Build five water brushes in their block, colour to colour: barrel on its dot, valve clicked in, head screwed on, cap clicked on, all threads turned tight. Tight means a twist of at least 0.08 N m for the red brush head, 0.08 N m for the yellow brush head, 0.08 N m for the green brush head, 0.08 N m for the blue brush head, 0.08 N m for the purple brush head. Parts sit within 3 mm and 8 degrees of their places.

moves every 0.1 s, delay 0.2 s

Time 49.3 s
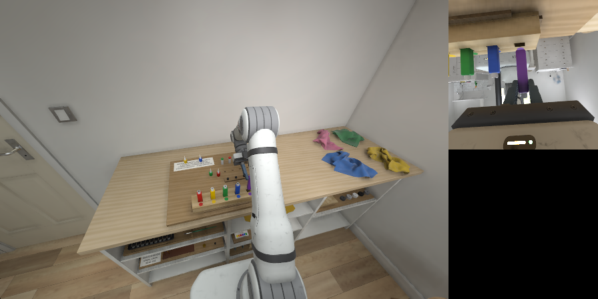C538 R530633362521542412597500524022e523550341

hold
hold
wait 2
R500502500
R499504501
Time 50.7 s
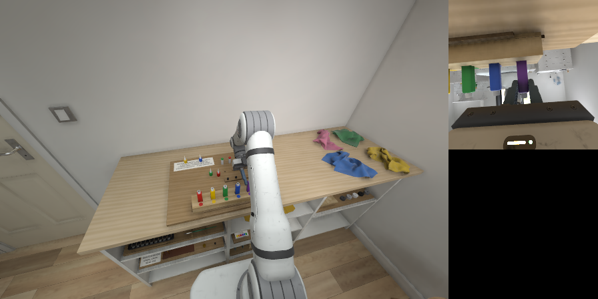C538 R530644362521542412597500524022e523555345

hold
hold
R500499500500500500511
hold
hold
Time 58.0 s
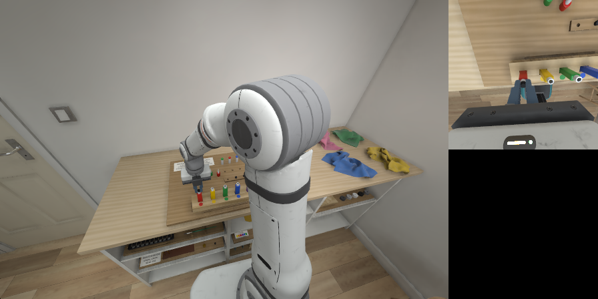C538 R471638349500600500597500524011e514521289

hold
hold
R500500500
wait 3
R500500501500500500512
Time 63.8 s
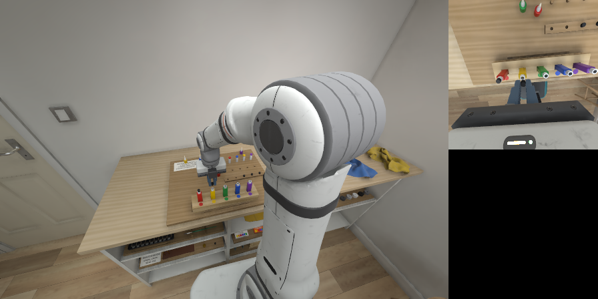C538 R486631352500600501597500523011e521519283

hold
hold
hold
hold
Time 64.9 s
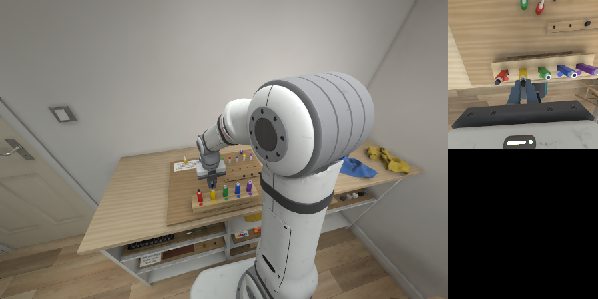C538 R486634352500600500597500524011e521520284

R500506500
R500505500
R500505500
hold
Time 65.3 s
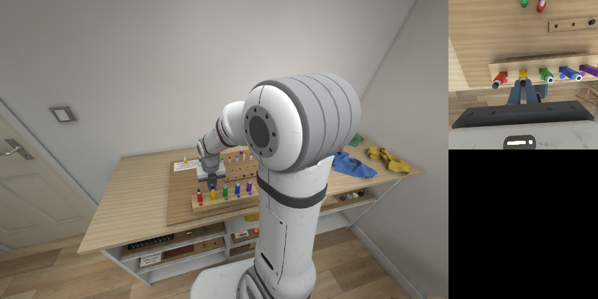C538 R486638352500600501597500524011e519520287

hold
R500500500
hold
hold
hold
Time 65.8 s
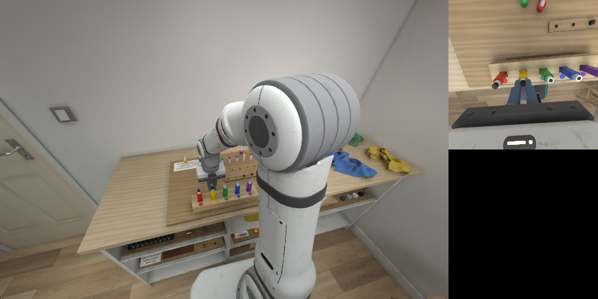C538 R486637352500600501597500524011e519520287

R500501501500500500512
hold
R500500500
hold
hold
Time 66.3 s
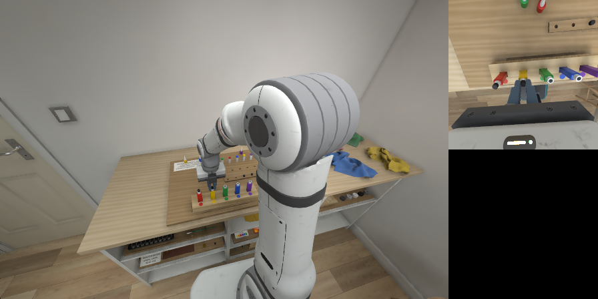C538 R486638352500600500597500524014e519520287

R501494500
R502486502500501500500
R510486516500504500500
R521493534499508500500
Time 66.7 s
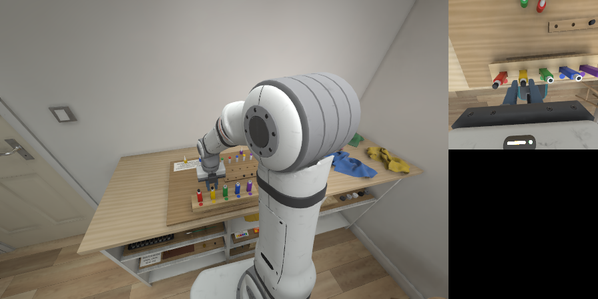C538 R486637352500600500597500524023e520520286

R530504546499511500500
R536512548500512500500
R540516544501512500500
R543518542501511500500
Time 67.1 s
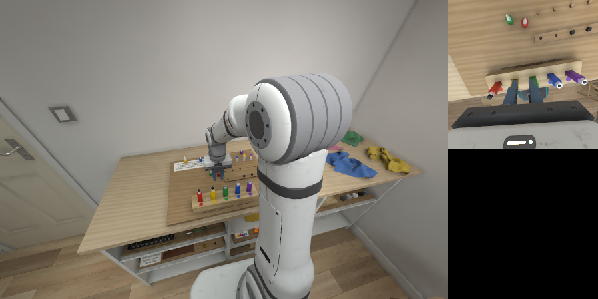C538 R492633362500600500599500516023e520521292

R545520539500511499500
R546522535500511499500
R542524528501509500500
R534526521501507500500
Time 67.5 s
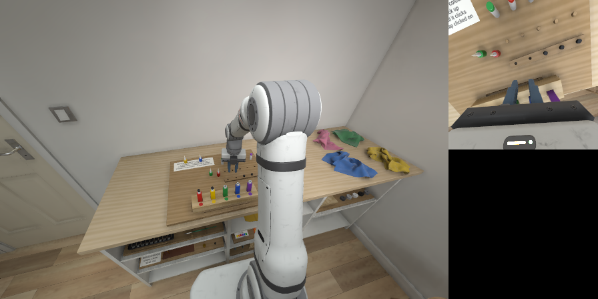C538 R512641383500600499600500496023e523527309

R522524513501504499500
R510520506501502499500
R503513501
hold
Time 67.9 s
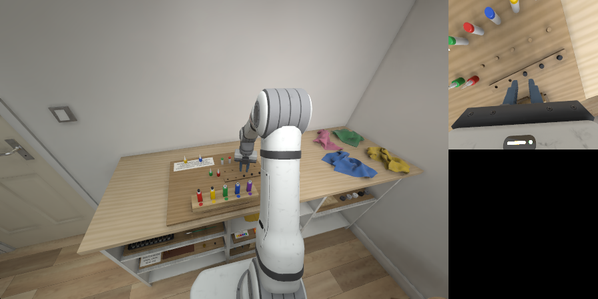C538 R527652392499600500599500485023e528533320

R500501500500500500500
hold
hold
R500507500
R500514500
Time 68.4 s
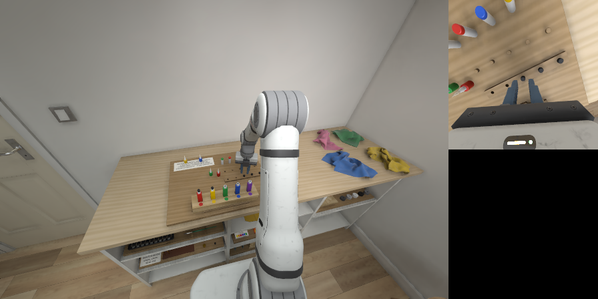C538 R528656393500600500599500485023e529535323

R500516500
R500515499500500500478
R500510499
R500504500
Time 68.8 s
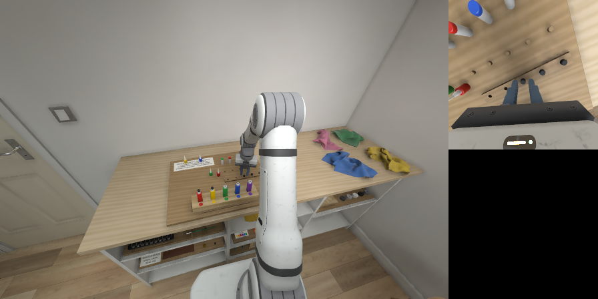C538 R528660393500600500599500485023e529536325

hold
hold
hold
hold
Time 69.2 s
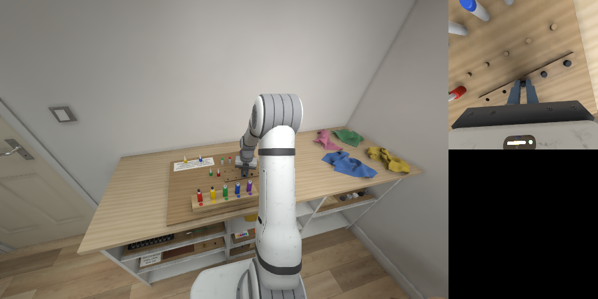C538 R528663392500600500599500485011e529538327

hold
R499490500
R497479498500499500500
R490467490500497500500
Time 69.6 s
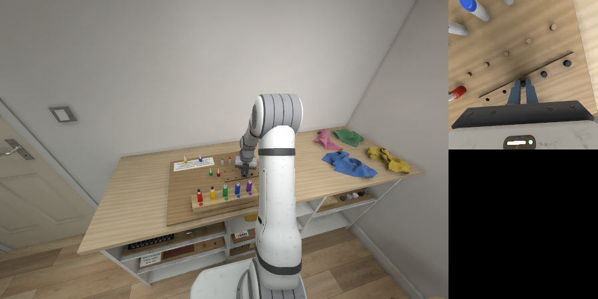C538 R528663392500600500599500485011e529538327

R480460482500494500500
R472461473500491500500
R469465466499489500500
R469469462499488500500
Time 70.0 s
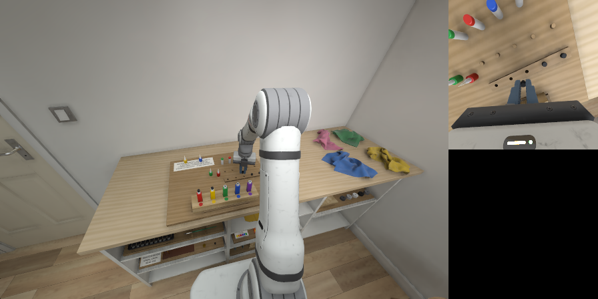C538 R523650389500600500599500489011e527531317

R470471460499488500500
R473474459499488500500
R477478460499489501500
R482486464500490501500
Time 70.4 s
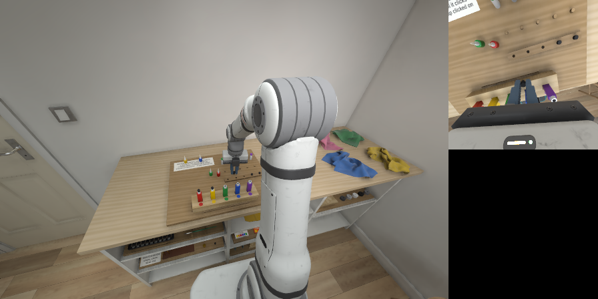C538 R510636373500600500600500507011e524523298

R487494470500492500500
R492503481499495500500
R496508491
R499507498500499500500
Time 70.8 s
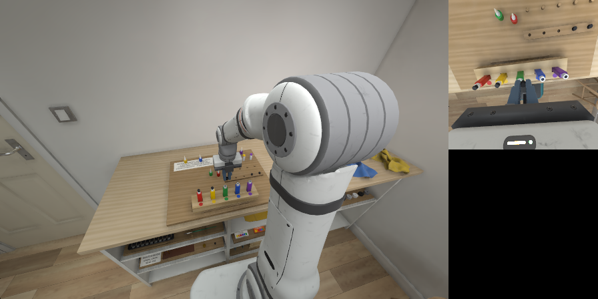C538 R502630359500600501598500520011e525519283

R500503499
R500501499500500500500
R500500500
hold
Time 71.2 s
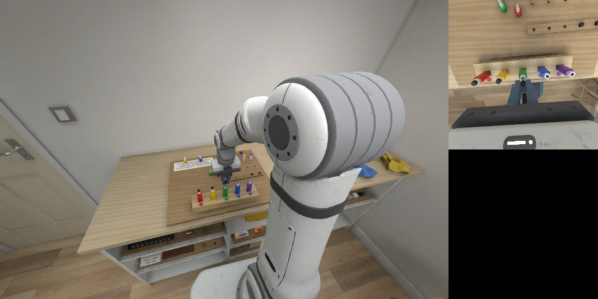C538 R501632355500600500597500524011e524519283

hold
hold
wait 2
R500503500
R499508501
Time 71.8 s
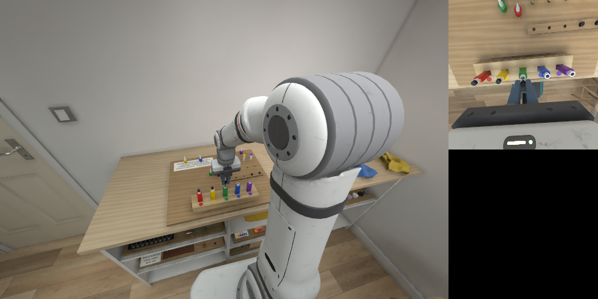C538 R501632355500600500597500524011e524519283

R499511501
R500511500
R500509500
R500506500
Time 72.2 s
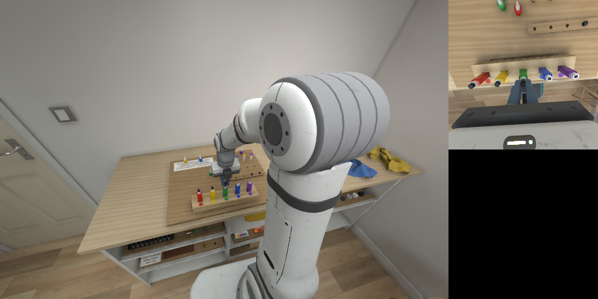C538 R501635355500600500597500524011e524519285

R500505500
R500504499
R500504499
hold
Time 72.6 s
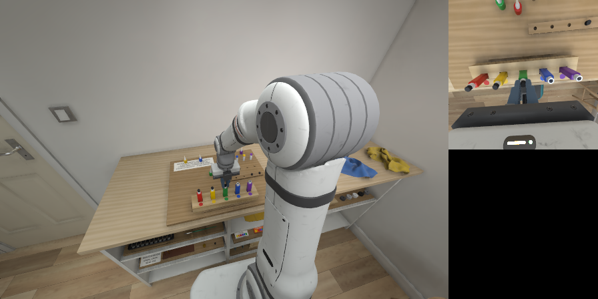C538 R501638355500600500597500524011e523520287

R500504500
hold
hold
R500500500500500500500
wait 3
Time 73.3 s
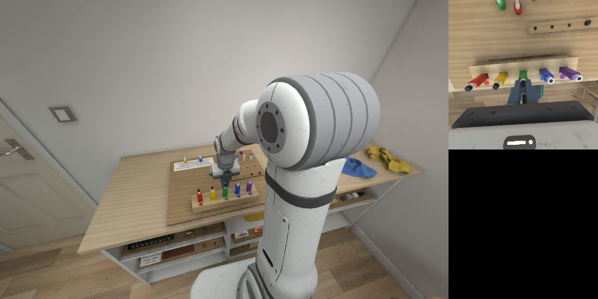C538 R500638355500600500597500524011e523520286

R500500500500500500512
hold
hold
hold
R500497500
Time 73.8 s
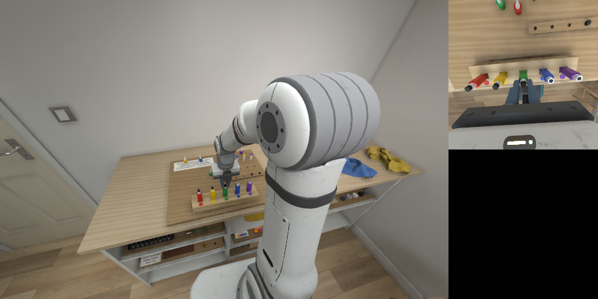C538 R500638355500600500597500524020e523520286

R501490501
R506486508499501500500
R516489526500504500500
R525497541500507500500
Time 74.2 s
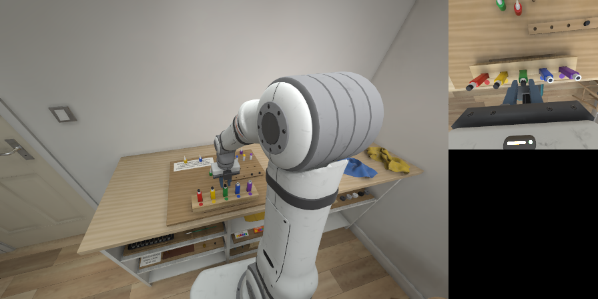C538 R501637355500600500597500524023e523519285

R531507546500508500500
R535514545500508500500
R539518543500507500500
R542520540501507499500
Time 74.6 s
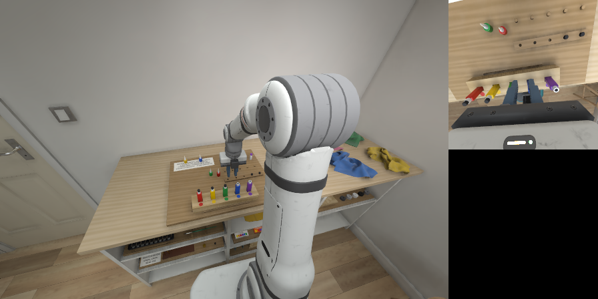C538 R510634370500600500599501515023e524522295

R543522536501507499500
R541524531501507500500
R534526524501505500500
R524526516500504499500
